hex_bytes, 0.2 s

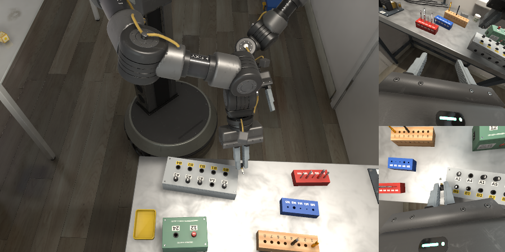R 148 784 394, 10 86 -49, -98 1 -19, 11. L 234 813 606, 22 45 -87, -97 0 -25, 70. Camera 898, 0 83 56, 100 0 0

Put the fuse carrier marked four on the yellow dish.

8A1A308087C47FB852FFF8008008008008008005AC
